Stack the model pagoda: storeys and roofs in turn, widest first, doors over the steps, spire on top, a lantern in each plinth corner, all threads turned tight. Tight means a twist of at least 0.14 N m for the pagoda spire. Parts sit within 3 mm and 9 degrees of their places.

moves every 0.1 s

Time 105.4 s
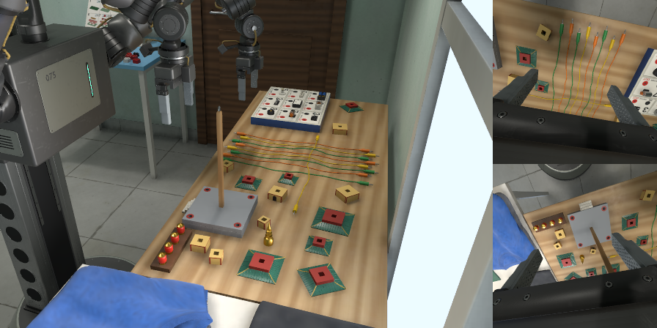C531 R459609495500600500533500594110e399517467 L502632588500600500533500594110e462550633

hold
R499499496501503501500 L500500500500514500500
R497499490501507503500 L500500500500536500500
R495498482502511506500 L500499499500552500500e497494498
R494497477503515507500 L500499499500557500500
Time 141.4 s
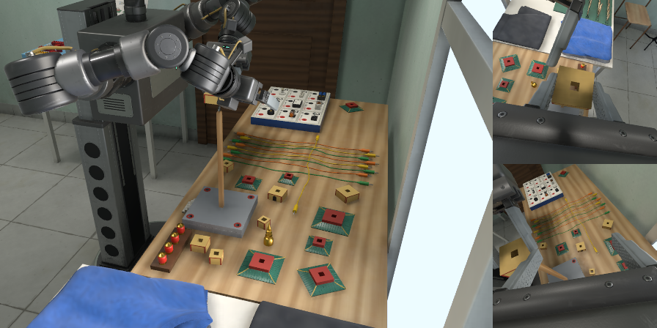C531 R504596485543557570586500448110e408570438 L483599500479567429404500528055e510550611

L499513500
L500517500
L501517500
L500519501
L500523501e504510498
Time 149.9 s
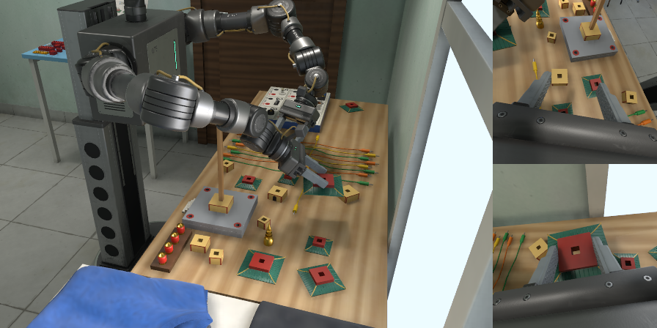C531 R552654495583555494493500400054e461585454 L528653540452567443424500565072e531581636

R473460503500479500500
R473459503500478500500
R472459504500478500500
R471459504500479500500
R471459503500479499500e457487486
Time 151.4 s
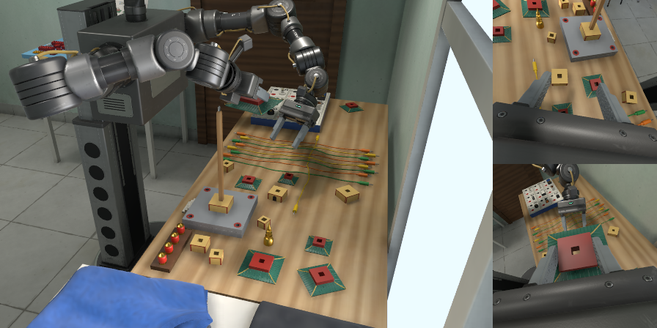C531 R504597500544555571586499448054e410571437 L528653540452567443424500565072e531581636

R453487505500479501500
R450495506500480501500
R457504506500485501500
R469508504500490500500
R483507503
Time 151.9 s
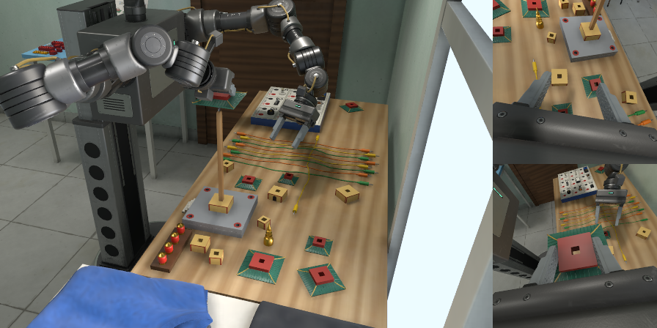C531 R484597502524555580596499472054e402575436 L528653540452567443424500565072e531581636

hold
hold
hold
R500500500
R500501500
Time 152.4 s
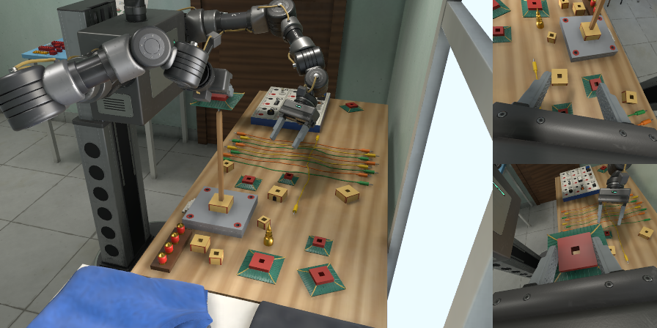C531 R483597503523556580596500472054e401576436 L528653540452567443424500565072e531581636

R500507500500499500500e500498501
R501513500
R501517500
R500519500
R499521500
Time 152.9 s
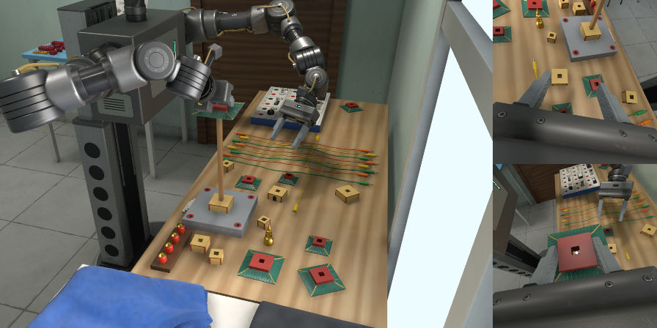C531 R484605503522555580596500473054e401577436 L528653540452567443424500565072e531581636

R499525500
R500534500
R500544500
R500551500
R499554500
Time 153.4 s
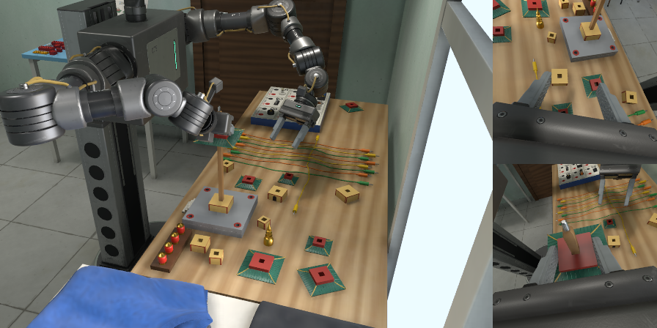C531 R484626503522555580596500473054e402583435 L528653540452567443424500565072e531581636

R499554500
R499554500
R499554500499500501500
R499555500
R499554500e515518500
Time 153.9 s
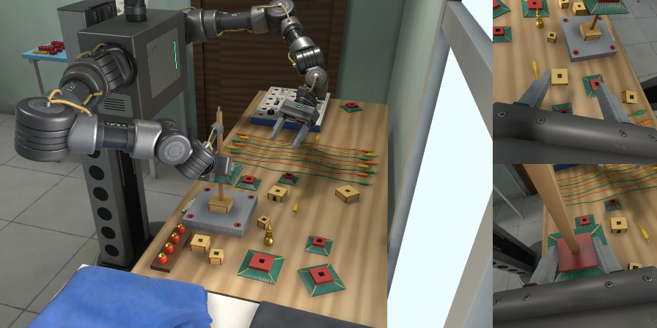C531 R484653503523556580596500473054e406590434 L528653540452567443424500565072e531581636

R499552499e514522499
R499543500e513518501
R499534500e512512501
R499523500e510506500
R499514500
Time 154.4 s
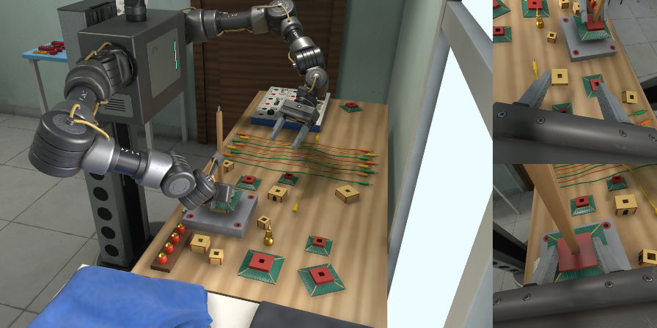C531 R484671503522556580596500473054e412598434 L528653540452567443424500565072e531581636

R499507500
hold
hold
R499500500500500501517
hold
hold
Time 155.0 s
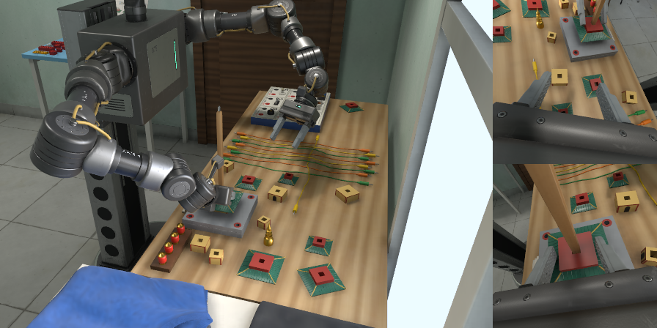C531 R483673503522556580596500473069e413599434 L528653540452567443424500565072e531581636

hold
R500497499
R498490491
R495481482
R493475474500502499500
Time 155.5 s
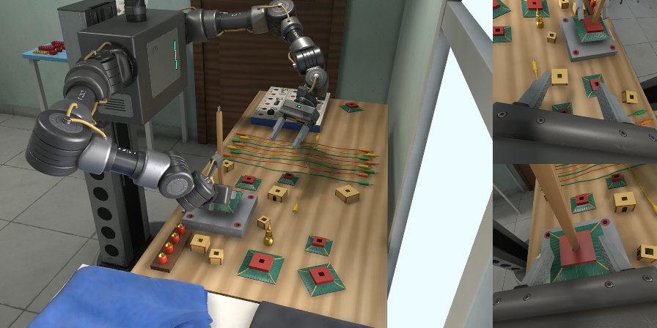C531 R482669499522556580596501473071e410597434 L528653540452567443424500565072e531581636

R490475470500504499500
R485480466500509500500
R482485464500515500500
R479489462500518500500
R479490462500519500500
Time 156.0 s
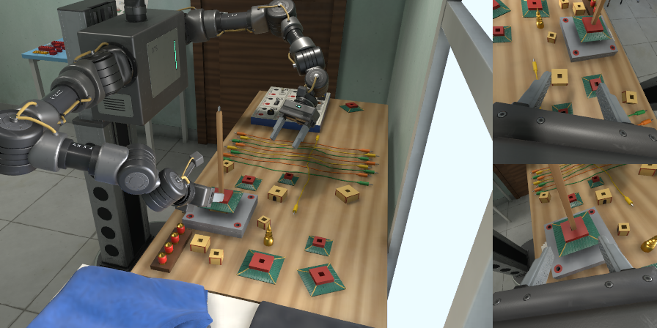C531 R475660482537556574589500455071e386598435 L528653540452567443424500565072e531581636

R478491461500520501500
R479491461500520500500e448516518
R478491460500520500500e453517518
R478492460500520500500e457515520
R478492461500520500500e462513520
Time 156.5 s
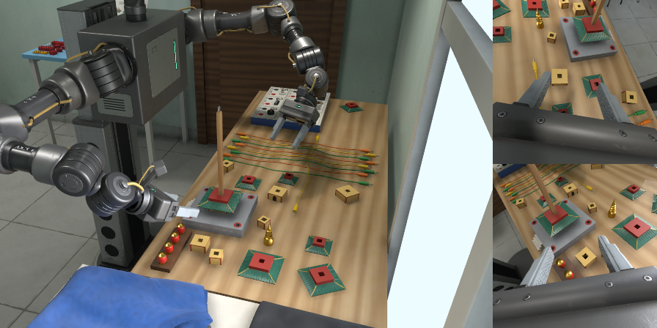C531 R463655462561556557568500427071e361605444 L528653540452567443424500565072e531581636

R479492463500518500500
R483493470500515500500
R488496479500511501500
R494498489
R499499496500502500500
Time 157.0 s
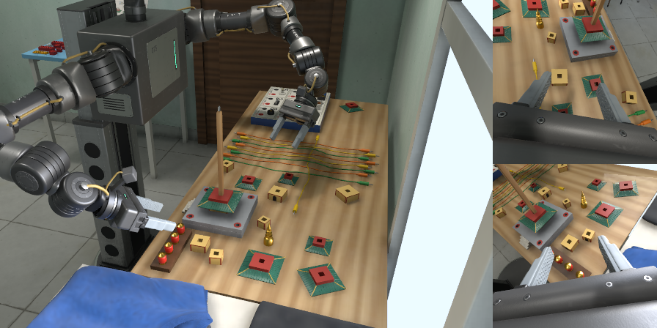C531 R456652448572556541550501413071e350608451 L528653540452567443424500565072e531581636

hold
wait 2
L500500501
R501500501 B500500499
R502500501 L501500502 B500500497
R502499501500499500500 L501500502 B500500495
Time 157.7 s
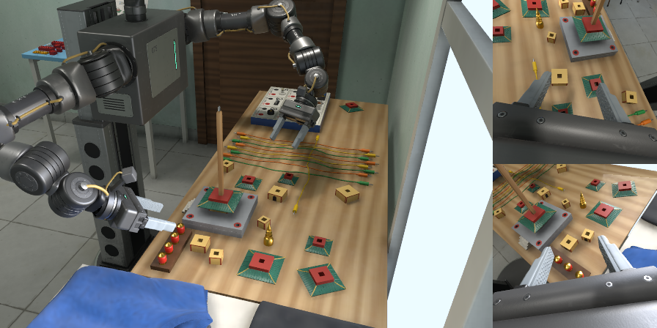C531 R456652448572556541549500413071e349608451 L528653540452567443424500565072e531581636

R502499501 L501500502500499500500 B500500493
R504500501 L501500503 B500500492
R506500502500499500500 L502500505500499500500 B500500491
R508500503 L504500507500498500500 B500500490
R509500504500498500500 L504500508 B500500489
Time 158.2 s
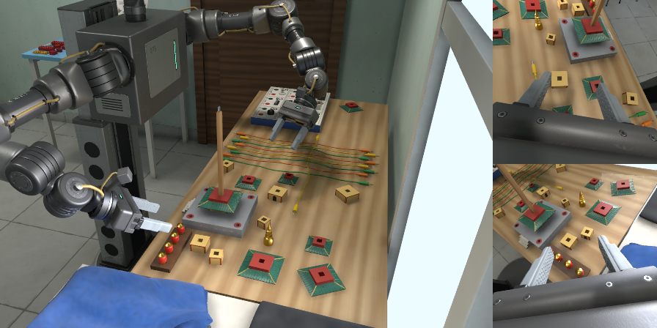C531 R454652447573556540548500412071e347608452 L527653538451567444425500566072e533581635

R511500504500498500500 L504499509500498500500 B500500487
R512500504500498500500 L504499510500498500500 B500500486
R513500504500497500500 L505500511500497500500 B500500484
R514499505500497500500 L506500512500497500500 B500500483
R516499506500497500500 L506500514500497500500 B499500482
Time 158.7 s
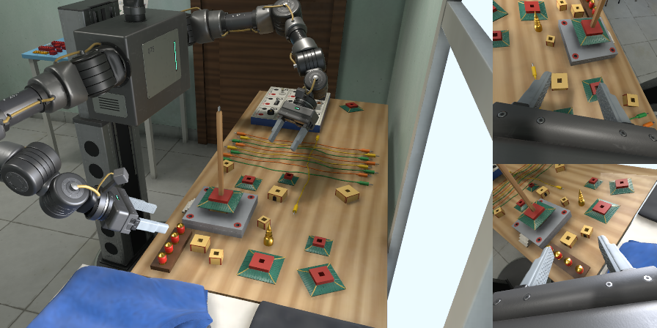C531 R452652447573556540547500412071e345606451 L527653537451567444425500566072e536581634

R517500506500497500500 L507500515500497500500 B499500481
R519500507500496500500 L507500516500497500500 B500500480
R519500507500496500500 L508499516500496500500 B500500479
R521500507500496500500 L509500517500496500500 B500500479
R522500507500496500500 L508500518500496500500 B500500478
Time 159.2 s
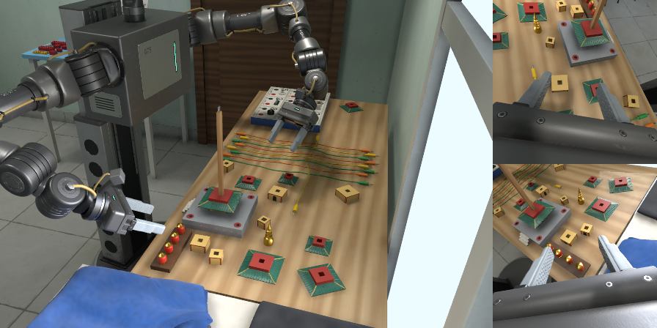C531 R451652446573556539547501412071e342603449 L526653536450567445426500567072e540580633

R523499508499496500500 L508500519500496500500 B500500477
R523500508500496500500 L509500520501496500500 B500500476
R524499508500496500500 L510500520501495500500 B500500475
R524499508500495500500 L510500520500495500500 B500500475
R525500509500495500500 L510500521500495500500 B499500475
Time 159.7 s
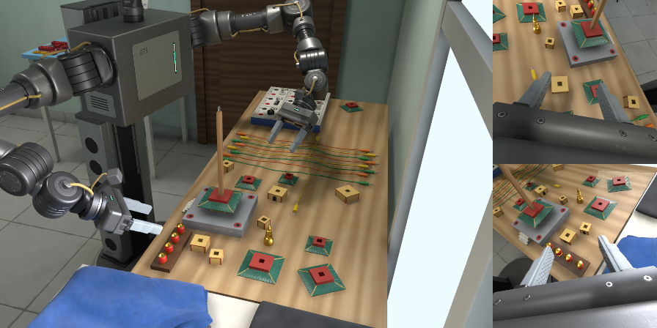C531 R449652446573556538546500411071e341599448 L526653535450567445426500568072e545579632

R527500509500495500500 L510500523500495500500 B499500475
R527500509500495500500 L510500523500495500500 B500500475
R527499509500495499500 L511500522500495500500 B500500475
R527500509500495499500 L511500522500495500500 B500500475
R527500509500495500500e528492489 L511500522500495500500 B500500474
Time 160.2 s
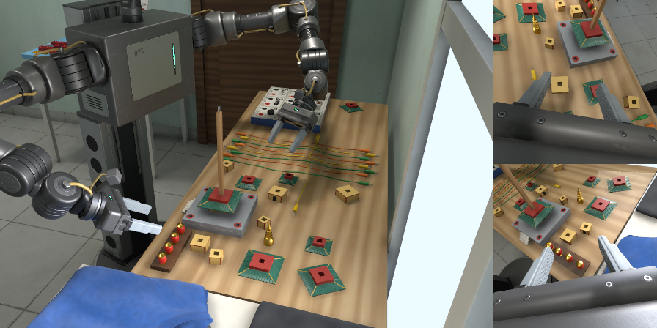C531 R449652446574556538546500411071e340596447 L526653535450567445427500568072e549579632

R526499509499495500500e528490489 L510499522500495500500e500496524 B500500475
R527499509499495500500 L510500522500495500500 B499500475
R527500509500495500500 L511500522500495500500 B499500476
R527500509500495500500 L511500522500495500500 B500500476
R526500508500495500500 L510500522500495500500 B500500476
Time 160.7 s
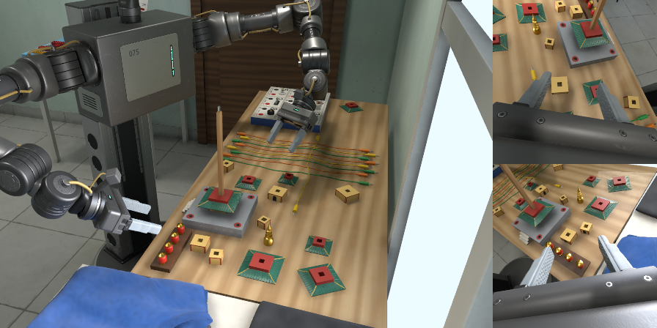C531 R449652446574556538546500411071e341592447 L525653535450567445427500568072e553578632

R525500508500495500500 L510500521500495500500 B500500477
R525500508500495500500 L510500521500496500500 B500500478
R525499508500496500500 L510499520500496500500 B500500479
R524500508500496500500 L509500520500496501500 B500500479
R523500508500496500500 L509500519500495501500 B500500480
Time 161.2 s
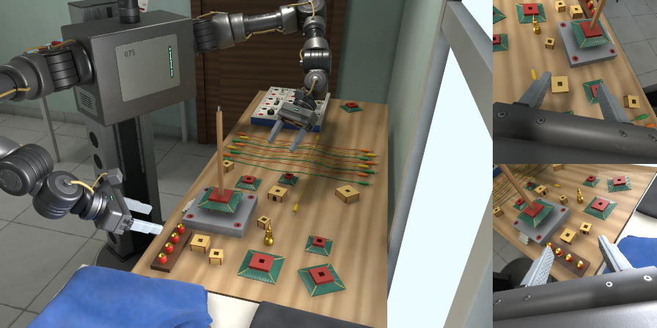C531 R449652446573556538546500411071e342591448 L526653535449567445427500568072e556579632

R522499507500496499500 L508500518500496500500 B500500481
R521499507500496499500 L509500517501496500500 B499500483
R520500507500496500500e522496495 L508500517501496500500e498498519 B499500484
R519500506500496500500 L507500516500496500500e498498519 B500500485
R518499506500497500500 L507500515500497500500 B500500486
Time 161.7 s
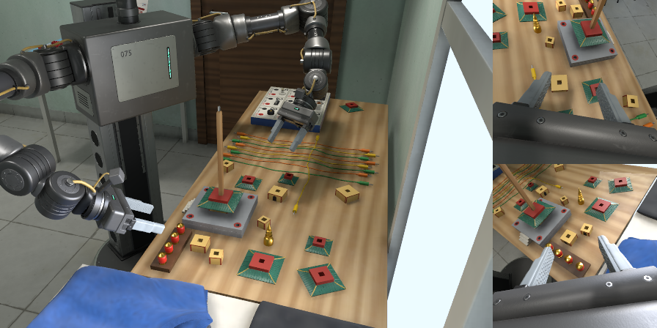C531 R451652446573556539547500412071e344590449 L526653536450567445426500567072e557579633

R516501505500497500500 L507500513500497500500 B500500487
R515500505500497500500 L506500512500497500500 B500500489
R513500505500497500500 L505500512500497500500 B500500490
R513500504 L505500511500498500500 B500500491
R511500504500498500500 L504500509500498500500 B500500493
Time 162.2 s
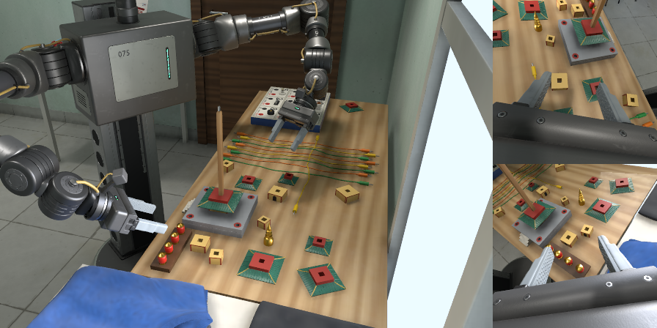C531 R452652447573556539547500412071e346590449 L527653537450567444425500566072e558580635

R510499504 L503500508 B500500495
R508500503500498500500 L503500507500499500500 B500500496
R506500502 L503499505500499500500
R505500501 L502500504
R504500501 L501500503500499500500
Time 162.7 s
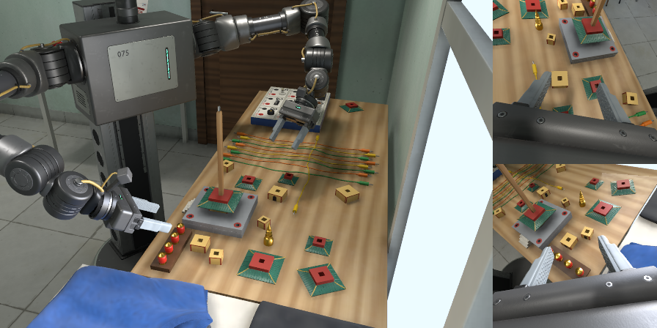C531 R454652447572556540548500412071e348590449 L528653539451567444425500566072e558581637

R503500502500499500500 L500500503
hold
L500500501
hold
hold
L508504498503502497495e501499490
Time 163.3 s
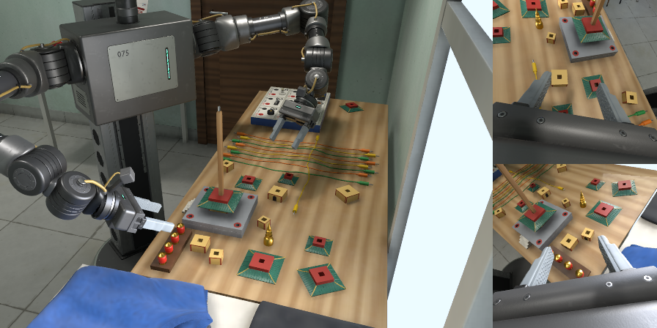C531 R455652448572556541549501413071e349590449 L528653540451567444424500565072e558581638

L517509495507504494500e503498481
L526514492510506491500e503497468
L532517490511507489500e503498463
L535518490512508488500e502497458
L534518491512508488500
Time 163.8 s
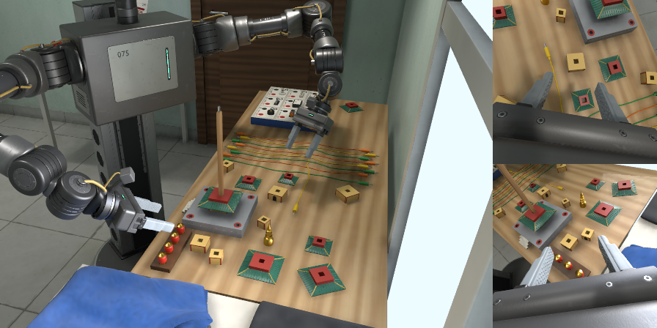C531 R455652448572556541549500413071e349590449 L541660536458581460431500573067e559580623

L535517491512508487500e497494453
L535517491511507486500e494495452
L536517490511507485500e492497452
L536518490511508485500e490501452
L537518490510508485500
